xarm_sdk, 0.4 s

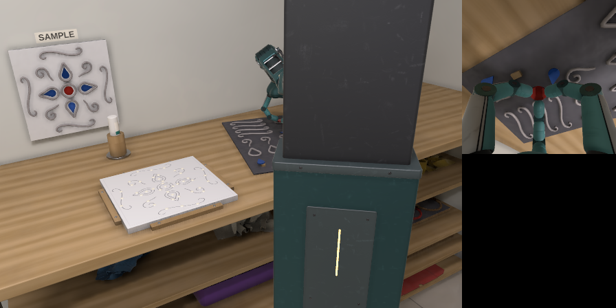R 563 187 38, 1 0 -100, -86 51 -1, 22, tips 0 -21 136, 17 10 136, -16 9 137. Base. Camera -808 30 538, 89 22 -41, 22 -97 -4
arm.set_servo_cartesian([563.0, 186.5, 38.0, -179.7, 0.2, -120.8])
arm.set_gripper_position(127)
arm.move_thumb(0.0, -20.6, 136.2)
arm.move_index(16.6, 9.6, 136.3)
arm.move_middle(-15.8, 9.1, 136.6)
base.move(0.0, 0.0, 0.0)

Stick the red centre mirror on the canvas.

arm.set_servo_cartesian([457.1, 242.7, 39.4, -179.8, -0.2, -119.8])
arm.set_gripper_position(39)
arm.move_thumb(0.0, -17.5, 134.3)
arm.move_index(11.8, 6.7, 133.5)
arm.move_middle(-11.2, 6.3, 133.7)
base.move(-0.2, 0.0, 0.0)
